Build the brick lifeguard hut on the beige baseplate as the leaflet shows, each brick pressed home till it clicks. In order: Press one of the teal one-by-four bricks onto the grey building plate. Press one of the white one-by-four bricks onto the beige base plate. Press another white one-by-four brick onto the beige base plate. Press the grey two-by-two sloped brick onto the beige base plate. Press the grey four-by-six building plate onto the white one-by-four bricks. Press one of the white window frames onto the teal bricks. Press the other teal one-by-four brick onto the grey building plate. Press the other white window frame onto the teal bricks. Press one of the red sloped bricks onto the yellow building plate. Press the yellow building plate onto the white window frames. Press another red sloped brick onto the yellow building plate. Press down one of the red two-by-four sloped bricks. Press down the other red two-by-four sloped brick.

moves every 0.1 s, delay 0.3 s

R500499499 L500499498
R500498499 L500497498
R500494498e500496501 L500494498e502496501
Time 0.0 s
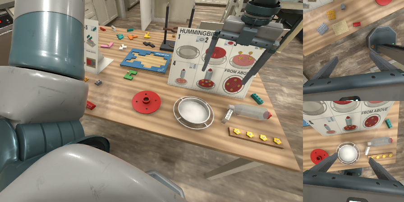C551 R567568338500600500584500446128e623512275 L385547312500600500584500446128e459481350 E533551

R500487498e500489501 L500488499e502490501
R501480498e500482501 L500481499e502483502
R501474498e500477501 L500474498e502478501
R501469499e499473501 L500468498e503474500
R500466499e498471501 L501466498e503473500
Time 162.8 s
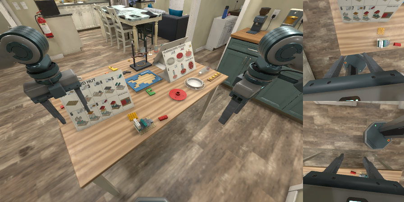C545 R576590321499600500417500444079e652539287 L427590322500600500577500564078e350535287 E500545

B475540487
B472545485
B470549484
B468553483
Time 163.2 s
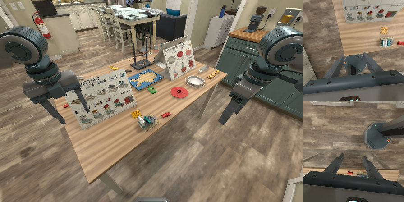C545 R576590321500600500417500444079e652539287 L426590322500600500577500564078e350535287 E500545

B466557482
B465559482
R498498499 B464560482
B463560481
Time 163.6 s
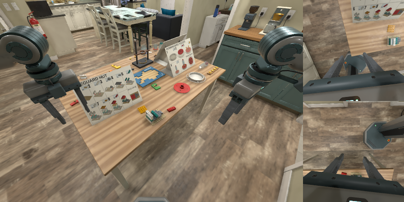C545 R576590321499600500417500444079e652539287 L427590322500600500577500564078e350535287 E500545

B464560481
B465558481
B466556482
B468553483
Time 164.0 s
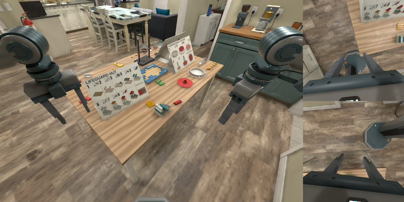C545 R576590321500600500417500444079e653539287 L427590322500600500577500564078e351535287 E500545

L501499499 B470549485
B473544486
B476539488
B480534489
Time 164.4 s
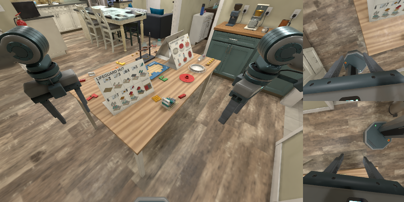C544 R577590322500600500417500444079e653539288 L427590322500600500577500564078e351535288 E500545

B483527491
B488520494
B492513496
hold
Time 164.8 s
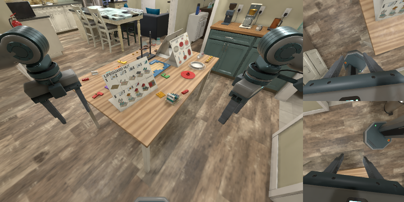C544 R577590322500600500417500444079e652539286 L427590322500600500577500564078e350535288 E500545

B500502499
B503505499
B505509498
B507513498
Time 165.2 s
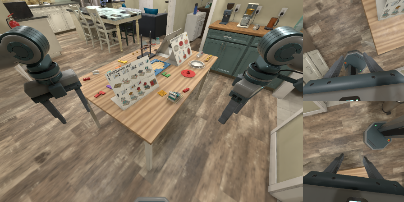C544 R577590322500600500417500444079e654539288 L427590322500600500577500564078e352535288 E500545

B508518498
B511522497
B513526495
B515529494
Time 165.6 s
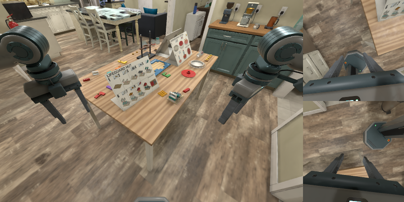C545 R576590322499600500417500444079e652539288 L427590322499600500577500564078e350535288 E500545

B517533494
B519536494
B520540493
B522544493
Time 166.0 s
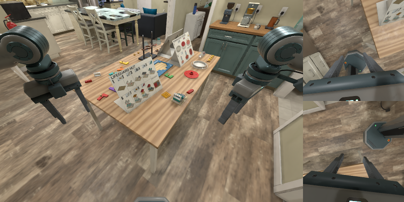C545 R576590322500600500417500444079e651539288 L427590322500600500577500564078e349535289 E500545

B524547492
B526549491
B527552491
B528555491
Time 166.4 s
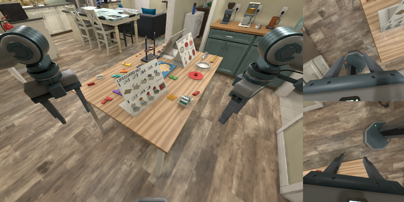C545 R576590322499600500417500444079e652539288 L427590322500600500577500564078e350535288 E500545

B529557490
B530558489
B531560489
B533562489
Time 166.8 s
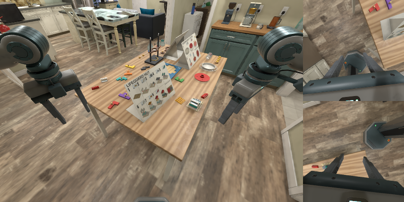C545 R576590322500600500417500444079e650539289 L427590322500600500577500564078e347535290 E500545

B534564489
B534565489
B534566489
B534566489
